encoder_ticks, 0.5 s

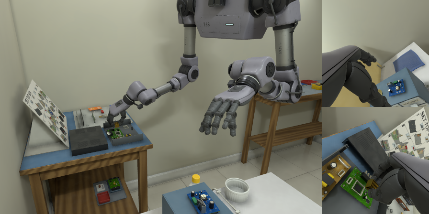R joints -10 2 89 -29 -47 21, 404 -359 64, -6 -31 -95, 98 -22 1, 16, tips 15 32 124, 22 64 125, 5 63 125, -12 42 56, -28 40 51. L joints -15 10 132 0 -60 0, 437 316 294, 35 14 -93, -94 10 -34, 96, tips 15 12 123, 26 -105 124, 5 -106 125, -16 -106 122, -40 -102 103. Torso joints 639. Base. Camera 915 654 566, -59 -73 -34, -78 62 1
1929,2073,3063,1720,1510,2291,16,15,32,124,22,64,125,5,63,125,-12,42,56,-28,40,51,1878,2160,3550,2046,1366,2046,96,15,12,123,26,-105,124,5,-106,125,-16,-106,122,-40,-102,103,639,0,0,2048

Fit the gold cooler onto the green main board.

1933,2059,3019,1682,1544,2328,2,18,57,114,21,50,121,5,50,119,-12,42,56,-27,40,51,1877,2161,3550,2048,1367,2047,96,15,12,123,26,-105,124,5,-106,125,-16,-106,122,-40,-102,103,639,0,0,2048
